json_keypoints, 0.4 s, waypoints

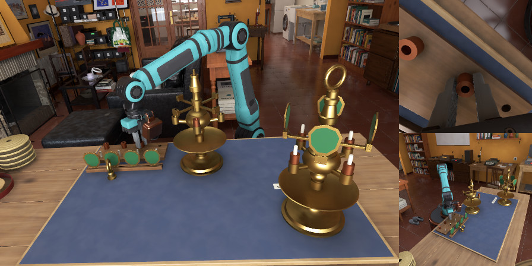R 634 -360 892, -1 -1 -100, -91 41 0, 21. Base. Camera 1421 155 1405, -83 -28 -47, -28 96 -8
{"arm": {"points": [634.8, -359.4, 1012.2, 652.7, -368.5, 892.2, 615.6, -351.6, 892.3]}, "base": [0.0, 0.0, 0.000]}

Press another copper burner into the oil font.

{"arm": {"points": [635.2, -359.6, 1018.0, 643.7, -364.2, 898.0, 625.5, -356.0, 898.0]}}
